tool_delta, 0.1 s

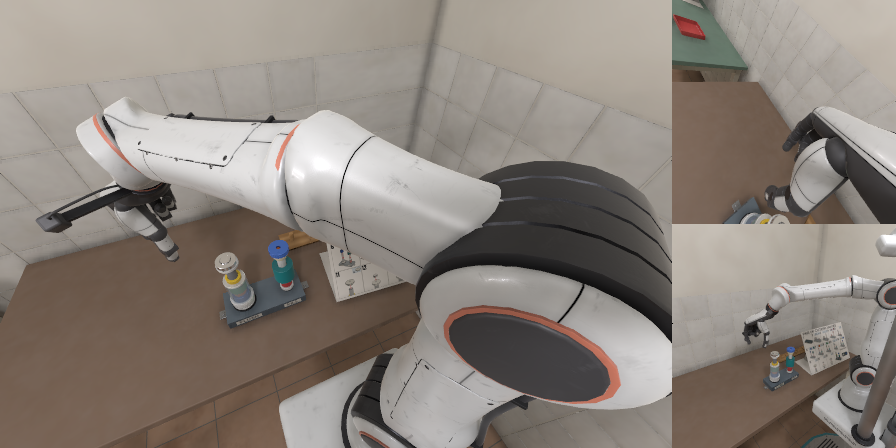R -363 424 362, 0 100 0, -80 0 60, 45, tips 21 20 176, 21 112 177, 9 62 105, -14 57 94, -30 56 85. Base. Camera 737, 0 71 70, 100 0 0

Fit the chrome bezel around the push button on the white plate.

done
